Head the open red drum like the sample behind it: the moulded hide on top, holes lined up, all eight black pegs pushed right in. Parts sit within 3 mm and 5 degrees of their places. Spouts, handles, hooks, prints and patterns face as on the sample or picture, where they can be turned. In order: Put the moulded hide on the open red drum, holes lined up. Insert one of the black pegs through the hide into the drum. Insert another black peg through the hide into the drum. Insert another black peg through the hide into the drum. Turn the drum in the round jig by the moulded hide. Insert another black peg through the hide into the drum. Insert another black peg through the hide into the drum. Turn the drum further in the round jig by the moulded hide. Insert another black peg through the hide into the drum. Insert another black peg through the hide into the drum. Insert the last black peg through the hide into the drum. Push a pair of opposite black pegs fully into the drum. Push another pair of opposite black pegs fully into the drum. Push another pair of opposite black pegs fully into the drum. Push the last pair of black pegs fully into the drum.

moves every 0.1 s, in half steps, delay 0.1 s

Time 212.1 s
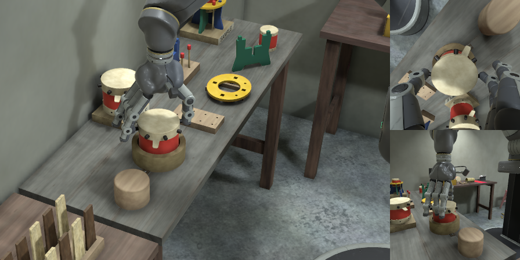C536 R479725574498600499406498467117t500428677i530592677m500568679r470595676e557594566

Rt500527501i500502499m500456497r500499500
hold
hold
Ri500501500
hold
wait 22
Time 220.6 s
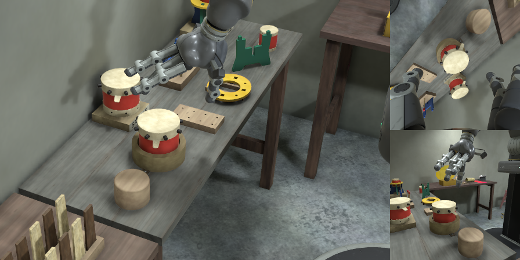C536 R491701571462592509412467466151t500412676i530625657m500586678r470624657e586566555

hold
hold
hold
hold
hold
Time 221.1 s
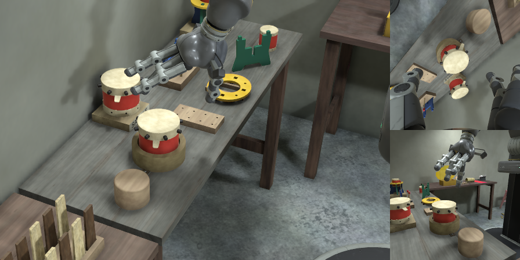C536 R491701571462592509412467466151t500412676i530625657m500586678r470624657e586566555

done
